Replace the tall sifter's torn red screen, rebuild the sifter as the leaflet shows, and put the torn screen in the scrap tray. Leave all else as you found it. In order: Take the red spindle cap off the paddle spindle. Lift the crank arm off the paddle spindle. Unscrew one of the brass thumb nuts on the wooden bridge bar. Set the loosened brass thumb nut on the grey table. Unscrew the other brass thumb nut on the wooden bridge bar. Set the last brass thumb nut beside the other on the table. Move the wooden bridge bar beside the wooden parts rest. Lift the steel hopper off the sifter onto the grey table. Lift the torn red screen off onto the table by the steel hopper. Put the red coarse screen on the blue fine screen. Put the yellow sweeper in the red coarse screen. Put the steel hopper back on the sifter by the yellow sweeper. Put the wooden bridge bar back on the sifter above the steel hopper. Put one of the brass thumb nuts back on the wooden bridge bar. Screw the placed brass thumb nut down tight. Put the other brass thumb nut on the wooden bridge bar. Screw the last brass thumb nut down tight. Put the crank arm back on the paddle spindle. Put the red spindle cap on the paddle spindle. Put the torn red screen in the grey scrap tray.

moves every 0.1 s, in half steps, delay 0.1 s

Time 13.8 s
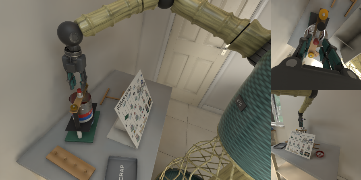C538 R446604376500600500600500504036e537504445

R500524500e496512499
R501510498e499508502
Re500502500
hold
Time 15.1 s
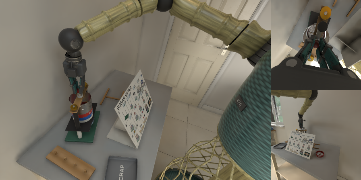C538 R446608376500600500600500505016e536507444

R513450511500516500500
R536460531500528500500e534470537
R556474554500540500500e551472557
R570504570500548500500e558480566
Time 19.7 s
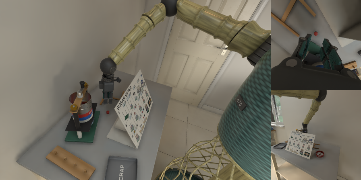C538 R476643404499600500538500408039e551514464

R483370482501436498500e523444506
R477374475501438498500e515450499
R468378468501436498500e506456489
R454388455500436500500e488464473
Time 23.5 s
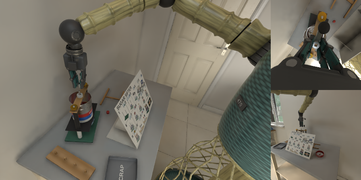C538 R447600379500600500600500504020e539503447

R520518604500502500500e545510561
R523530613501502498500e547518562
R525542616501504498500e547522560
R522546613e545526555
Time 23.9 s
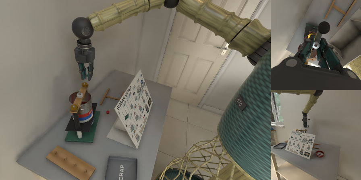C538 R451603401500600500600500503020e549505459

R520550610502502501500e546530553
R523552609502502501500e541532547
R523556607500504500500e539532542
R520560604e536532537
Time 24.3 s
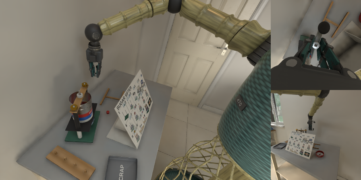C538 R456614425500600500600500501020e558511471

R520564604502502501500e533536534
R519566601502502501500e530542531
R520570599502504501500
R521574596
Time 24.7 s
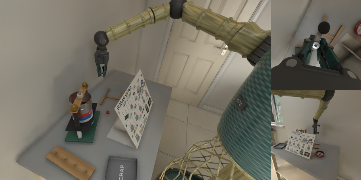C538 R460628448500600500600500499020e566519478

R520578593502502501500e521548520
R517582588502502501500
R516590583502504501500
R515594575
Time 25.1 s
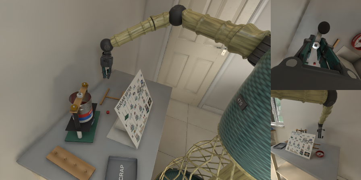C538 R464645468501600500600499497020e569530482

R514596559501502503500e498562499
R509590543501502503500e497560495
R504576525e487552489
R499560508502502501500
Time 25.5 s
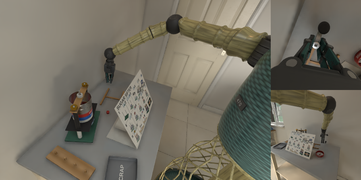C538 R467666482500600500600500495020e569542482

R501542498
R499524496
R501510498
hold
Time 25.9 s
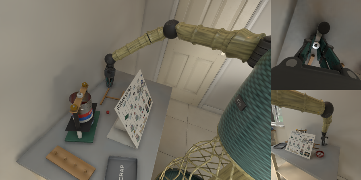C538 R467676483500600500600500494020e566548479

hold
R501502498498500499518
hold
hold
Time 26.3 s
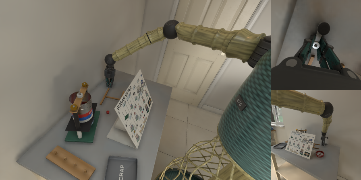C538 R468676483500600500600500494025e566548479

hold
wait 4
R501496498
hold
hold
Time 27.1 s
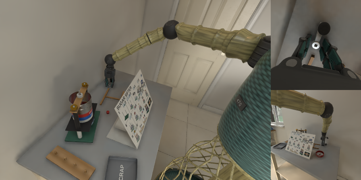C538 R468676483500600500600500494038e566549479

hold
R498490499
R499476497500502500500
R499454497500512500500
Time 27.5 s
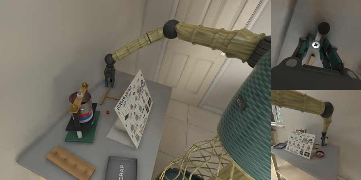C538 R467675483500600500600500494038e566548479

R500436494500524500504e516460514
R498414480500542500500
R497400465500558500500
R492392449500568500500e510432508
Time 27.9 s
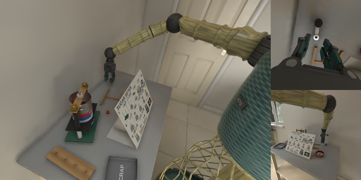C538 R467660480500600500596500470042e569539482

R489394433498572499500
R487402420498572499500
R485408411499572497500
R486418403499572497500e480444478
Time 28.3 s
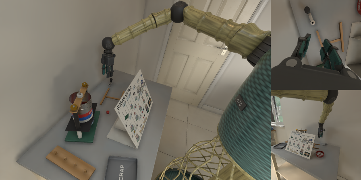C538 R465638466499600500567501426042e570524482

R485424398499572497500
R485430394499572497500
R483434393498570499500e466446461
R482438389498570499500e465452459
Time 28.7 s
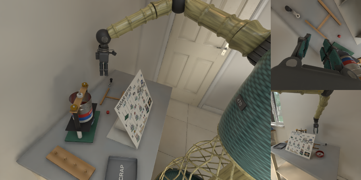C538 R462622445500600500519500402042e565510476

R483444387498572499500e461450451
R482448384498572499500e458450444
R482454382499572497500e456450437
R483458380499572497500e455452432
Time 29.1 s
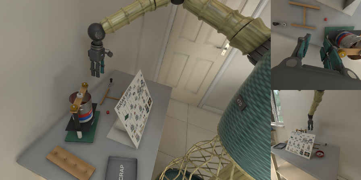C538 R458610420500600500466500406042e557499466

R482462382500570500500e456458430
R483468380500570500500e454460423
R481472380498572499500e454462417
R482482378498572499500e454466411
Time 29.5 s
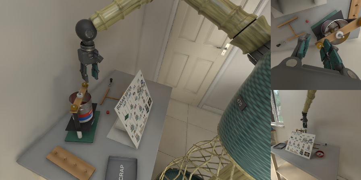C538 R454603395500600501423500436042e547489450

R480488375498570499500e456470405
R480494382500568500500e458476406
R484502389500564500500e460484406
R487512407499554502500e468492420
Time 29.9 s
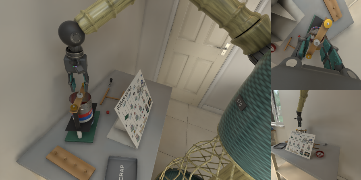C538 R450601369500600500401501483042e537483430

R490516429497544501500
R493514451498530499500
R496508473500518500500
R500504487
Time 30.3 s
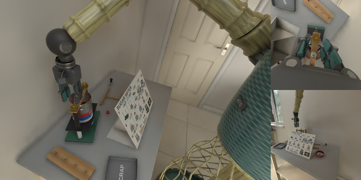C538 R447604355501600500401501512042e531482415

hold
R500500500
hold
hold
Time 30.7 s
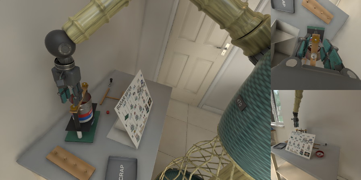C538 R447604354500600500401500514042e530482413

hold
R502504501500508500500
R502508501500518500500
R500514500500530500500e496502492
R499522497500538500500
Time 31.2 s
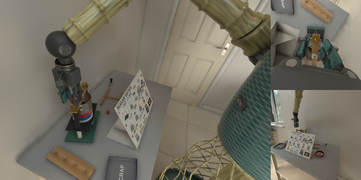C538 R447605354500600500402500518042e530481412

R501532498500532500500
R500538500500520500500
R500536500499510502500
R500528500500504500480
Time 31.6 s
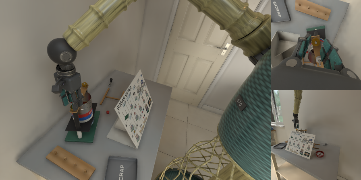C538 R447612354500600500409500541042e528483409

R500514500500500500500
hold
hold
hold
